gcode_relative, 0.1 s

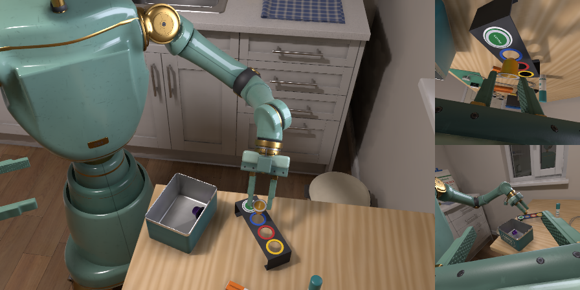R 470 -173 304, 2 100 -7, 100 -2 4, 110. L 574 296 102, 54 -42 -73, 64 77 2, 36. Camera 1114 -74 913, -65 31 -69, 44 90 -1

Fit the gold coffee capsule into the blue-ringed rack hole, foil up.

T2 G91 G1 X1.3 Y-1.4 Z-4.8 A-1.7 B-1.6 C-0.2 S31.4
